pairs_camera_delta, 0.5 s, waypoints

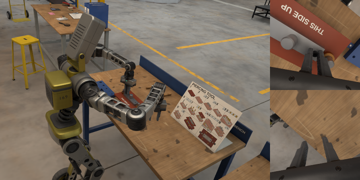R 112 168 1379, -10 85 51, 99 6 10, 35. L -60 19 1718, -13 87 48, -79 -38 48, 12. Base. Camera 1032, 10 -85 -51

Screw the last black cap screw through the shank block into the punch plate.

R: position x=+0 y=+0 z=+0 | L: position x=+0 y=+0 z=+1 rotation rx=-5.5 ry=+51.2 rz=+30.6 grip=-12 | base forward=+0 left=+0 turn_left=+0.0
